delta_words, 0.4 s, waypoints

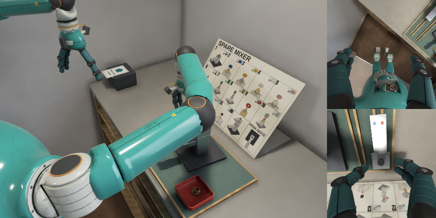R 66 642 799, 0 100 0, -49 0 87, 60, tips 0 -39 145, 12 38 146, -12 38 147. L -289 433 754, 0 100 0, 89 0 -45, 126, tips 0 75 145, 12 -74 147, -12 -74 147. Base. Camera 714, -2 62 78, 100 3 0

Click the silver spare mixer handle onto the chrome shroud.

R left 1 down 35 near 2 tipaway 0 open 1t500500500i500500500m500501500 B500500500
